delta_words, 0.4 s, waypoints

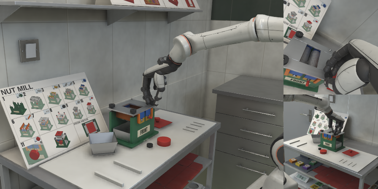R 54 360 1188, -4 100 3, -66 -5 75, 12, tips 19 50 176, 35 82 177, 8 85 177, -14 61 79, -31 59 72. Base. Camera 530, 0 27 96, 100 -2 0

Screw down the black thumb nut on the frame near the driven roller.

R away 1 cw 17 close 12t512537484i495482493m500484492r500500500l501500500 B500500500
